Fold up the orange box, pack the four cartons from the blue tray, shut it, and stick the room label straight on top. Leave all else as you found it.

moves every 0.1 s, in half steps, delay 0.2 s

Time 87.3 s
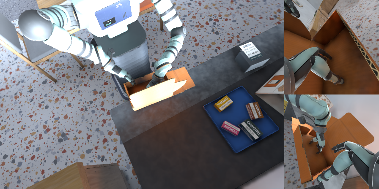C567 R459687347515598490581482444081t513491603i518588605m504589605e408582343 L491720341505600493572501569046t512503605i512426605m505463554e534690424

Rt500504500m500495500 L512522489502492498500t501495501i499499500
Rm500495500 L512522487502492498500t500491501i499503500m501500500
Rt500506500i500496500m500499500 L510504490502494498500t499491501i499503500m500500498
Rt500501500i500499500m500498500 L509462496502498498500t498492501i498502500
L507418505500502498500t498495501i498501501
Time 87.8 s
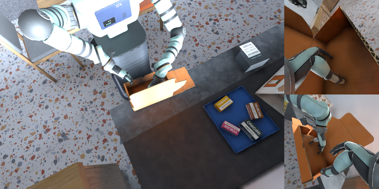C567 R458687347515598490581482444055t513506604i518573605m504574605e408582344 L492720339505600493569502573049t515505604i515425605m505463557e534690423

L505396513498504500500t499504498i499493499m500501507
Ri500501500 L513404526495502505500m500501507
L518444527495500505500
L511482514e506502509
L502496502500500502500t500501500i500499500
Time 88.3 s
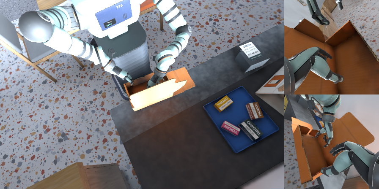C567 R459687346515598490581483444052t513507604i518571605m504573605e408582344 L495701341504600492569503572044t513500604i513422605m505464560e541683421

R500500498
hold
L499498504
hold
hold
